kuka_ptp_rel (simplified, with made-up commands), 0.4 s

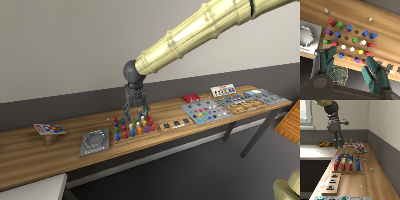R joints 155 19 40 123 -49 -49 56, 592 -34 150, 19 3 -98, 14 -99 0, 83. Torso joints 461. Camera 138 -17 511, 83 -16 -53, -19 -98 0

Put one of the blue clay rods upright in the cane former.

PTP_REL {A1 0.13, A2 -5.46, A3 -2.37, A4 3.36, A5 -6.31, A6 10.08, A7 8.10}
GRIP(28.4)
